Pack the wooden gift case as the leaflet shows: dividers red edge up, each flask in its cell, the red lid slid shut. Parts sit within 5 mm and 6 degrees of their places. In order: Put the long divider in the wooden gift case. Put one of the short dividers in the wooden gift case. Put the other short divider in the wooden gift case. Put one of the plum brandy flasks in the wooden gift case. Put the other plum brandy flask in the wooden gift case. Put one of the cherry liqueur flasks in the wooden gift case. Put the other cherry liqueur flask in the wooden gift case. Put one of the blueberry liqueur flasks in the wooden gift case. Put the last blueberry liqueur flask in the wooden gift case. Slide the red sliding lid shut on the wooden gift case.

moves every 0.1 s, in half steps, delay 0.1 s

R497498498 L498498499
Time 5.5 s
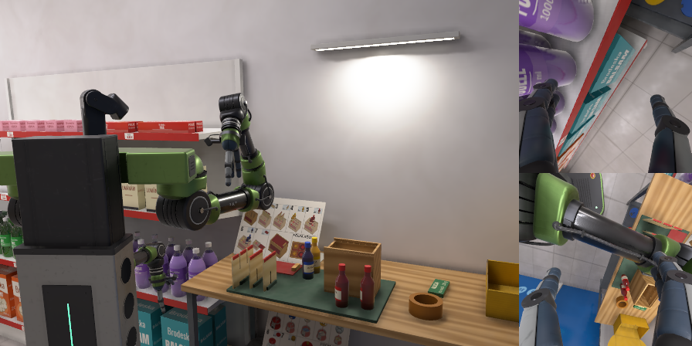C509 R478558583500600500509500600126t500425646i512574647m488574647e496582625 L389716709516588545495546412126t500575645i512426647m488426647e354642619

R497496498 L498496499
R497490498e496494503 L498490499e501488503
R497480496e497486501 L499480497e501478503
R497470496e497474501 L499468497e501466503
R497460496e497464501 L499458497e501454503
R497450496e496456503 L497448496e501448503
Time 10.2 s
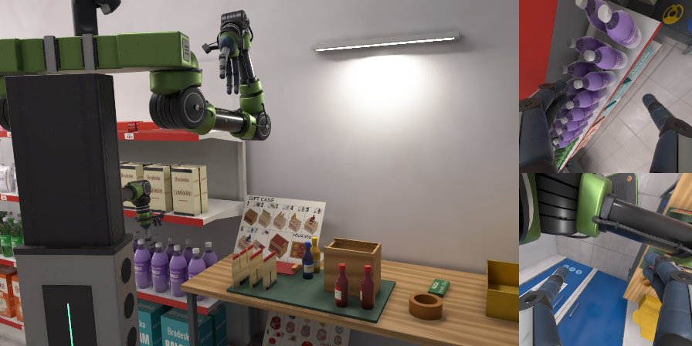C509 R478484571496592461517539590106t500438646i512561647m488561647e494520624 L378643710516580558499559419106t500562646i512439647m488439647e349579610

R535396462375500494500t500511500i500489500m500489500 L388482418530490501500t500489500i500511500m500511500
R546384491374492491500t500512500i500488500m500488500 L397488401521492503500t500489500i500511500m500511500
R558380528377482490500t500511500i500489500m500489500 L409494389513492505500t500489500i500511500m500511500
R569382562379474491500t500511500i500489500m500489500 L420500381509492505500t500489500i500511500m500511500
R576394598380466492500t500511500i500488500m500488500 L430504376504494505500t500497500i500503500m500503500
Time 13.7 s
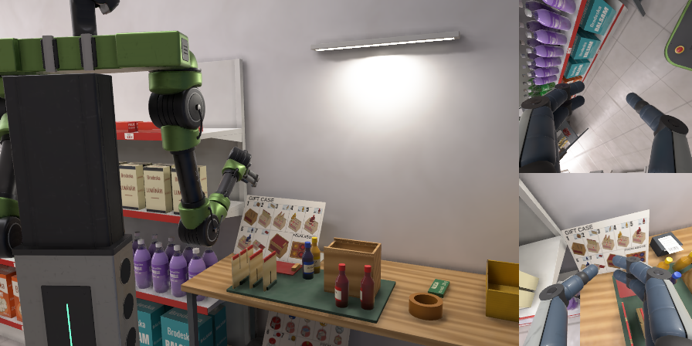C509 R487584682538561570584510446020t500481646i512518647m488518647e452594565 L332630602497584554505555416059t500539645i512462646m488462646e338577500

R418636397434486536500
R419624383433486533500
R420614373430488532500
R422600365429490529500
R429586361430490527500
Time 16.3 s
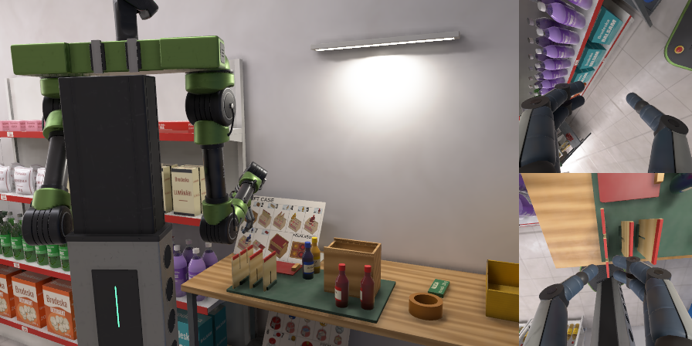C509 R479623658500600500589500454020t500481646i512518647m488518647e467597574 L352630624497584555505555416059t500539645i512462646m488462646e359577523

hold
hold
hold
hold
R497512496t500503500i500497500m500497500
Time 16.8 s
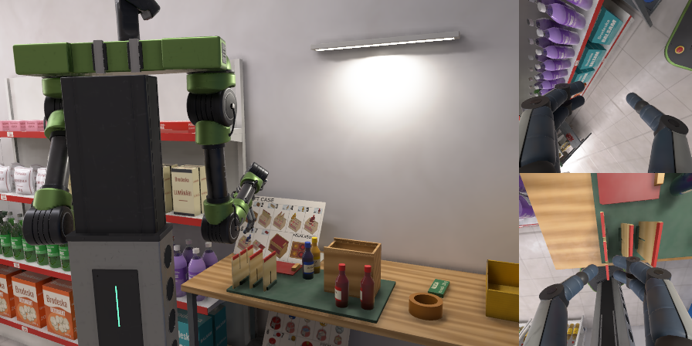C509 R480624660500600500589500454020t500481646i512518647m488518647e467596575 L353630625497584554505554416059t500539645i512462646m488462646e358577523

R497532496t500505498i500497499m500497499
R499560497t500502500i500497500m500497500
R498580495t500505498i500496499m500496499
R498590495t500499500i500499500m500499500
R497588494t500499500
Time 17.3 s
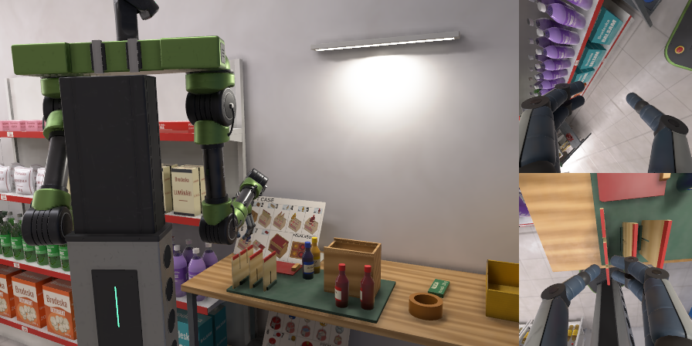C509 R480632659500600500589500454014t500484645i512515646m488515646e466597573 L353630625497584554505555416059t500539645i512462646m488462646e358577523

R498570495t500498501
R497552496t500502501i500497501m500497501
R499532497t500503501i500496501m500496501
Rt500504500
R500506500t500505500i500494500m500494500
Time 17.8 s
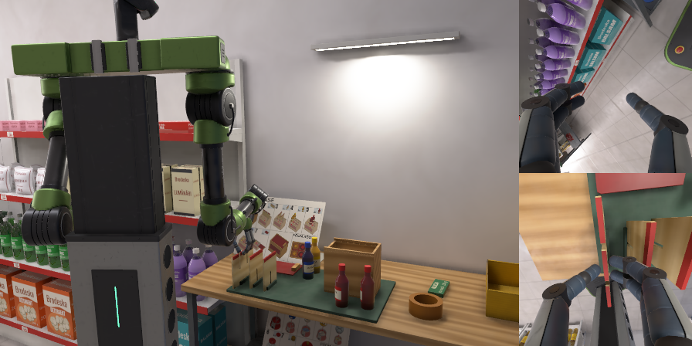C509 R480646658500600500589500454011t500485645i512513647m488513647e465597570 L353630625497584554505555416059t500539645i512462646m488462646e358577523

Rt500505500i500494500m500494500
Rt500505500i500494499m500494499
Rt500503498i500497498m500497498
Rt500509495i500493496m500493496
Rt500514492i500489494m500490494
R500490500t500514493m500489495
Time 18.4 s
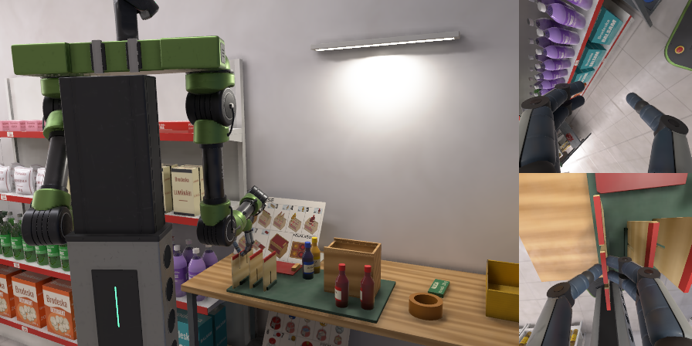C509 R480647659500600500589500454002t500489645i512508647m488508647e465597570 L353630625497584554505555416059t500539645i512462646m488462646e358577523

R501476498i500489495m500489495
R500452500
R498426499
R498406499
R499396497
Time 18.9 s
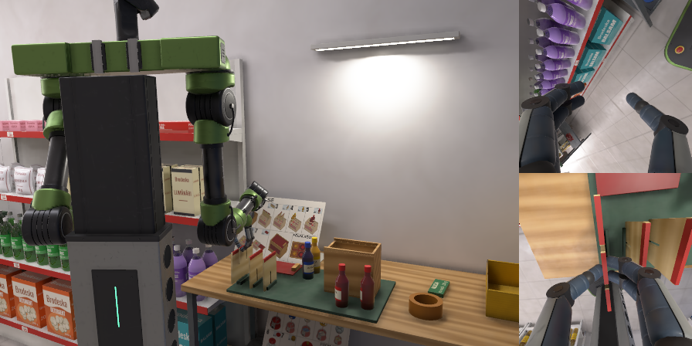C509 R480640659500600500589500454001t500490644i512508646m488508646e465597570 L353630625497584554505555416059t500539645i512462646m488462646e358577523

R501406498
R501426498
R500452500
R498474499
hold
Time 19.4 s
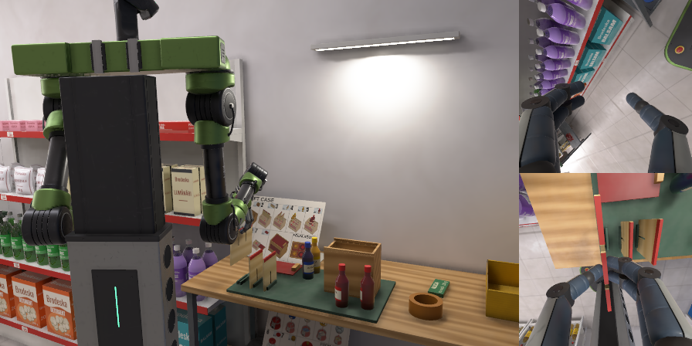C509 R480623658500600500589500454001t500490644i512508646m488508646e467597574 L353630625497584554505555416059t500539645i512462646m488462646e358577523

hold
hold
hold
R512490495500508500500
R527478492500516500500
R548460488500528500500
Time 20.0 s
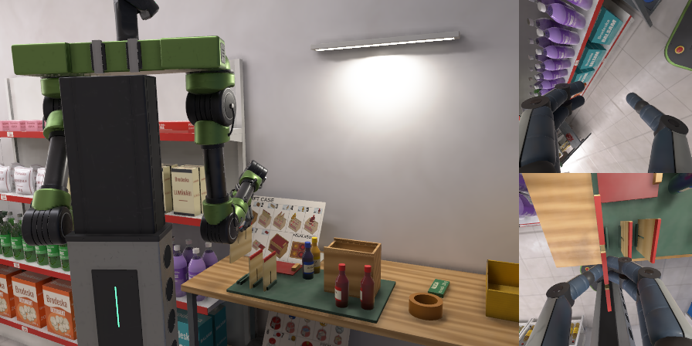C509 R480622659500600500589500454001t500490644i512508646m488508646e467597575 L353630625497584554505555416059t500539645i512462646m488462646e358577523

R564448483499536497500
R575438480499542497500
R581436479499546497500
R581434479498546499500
R582434480498548499500
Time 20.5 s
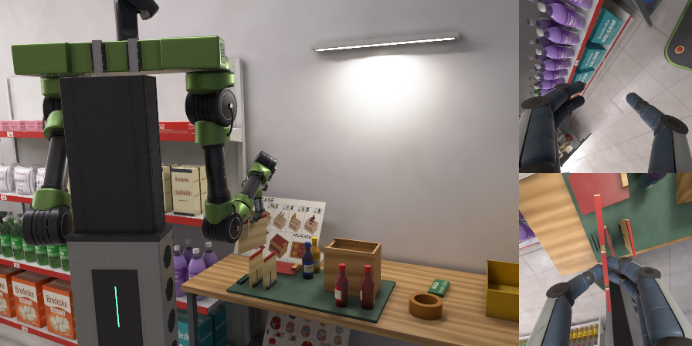C509 R493611655501600500574499432001t500490644i512508646m488508646e469596577 L353630625497584554505555416059t500539645i512462646m488462646e358577523

R582434480498548499500
R583436478499548497500
R583440478499546497500
R584446476497546498500
R588452478497546498500
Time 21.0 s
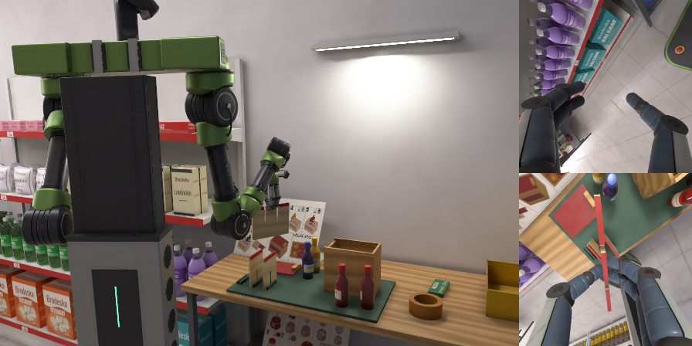C509 R511598651501600499546499411001t500490644i512508646m488508646e476595583 L353630625497584554505555416059t500539645i512462646m488462646e358577523

R591460478498546499500
R593468477498548499500
R594474475498548499500
R597482474497548496500
R599488475497546496500
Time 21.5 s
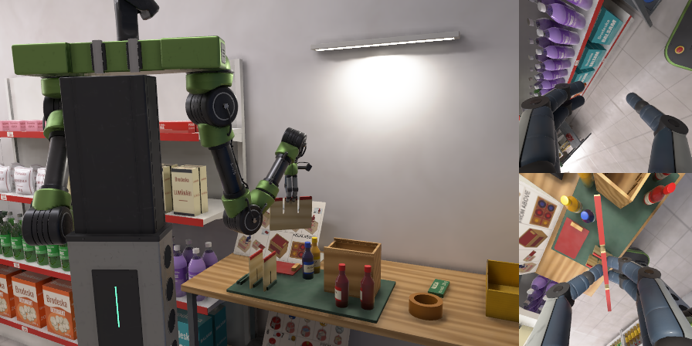C509 R530590647500600497514497401001t500490644i512508646m488508646e486593588 L353630625497584554505555416059t500539645i512462646m488462646e358577523

R600496473498546499500
R600502473498546499500
R600508473498548499500
R599512475499548497500
R597516474498546499500
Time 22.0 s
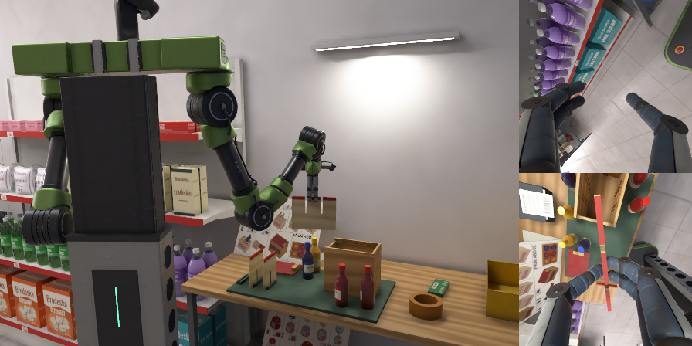C509 R551590642499600496480496402001t500490644i512508646m488508646e495590590 L353630625497584554505555416059t500539645i512462646m488462646e358577523

R594520475498546499500
R591524478498544499500
R585528479499542497500
R581530479499540497500
R575530480498538499500
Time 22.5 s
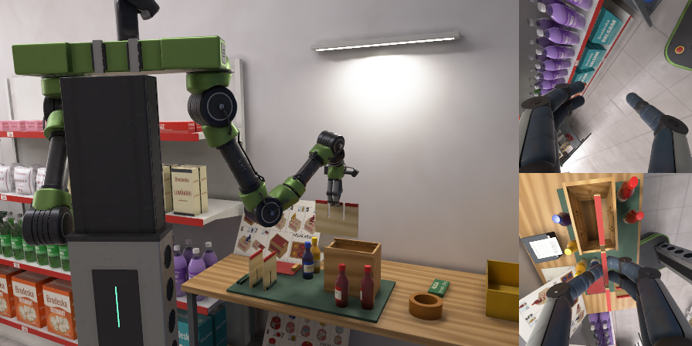C509 R571594637497600495449494414001t500490644i512508646m488508646e502587590 L353630625497584554505555416059t500539645i512462646m488462646e358577523

R564526483498532499500
R549520486498526499500
R528510491
R512504495
hold
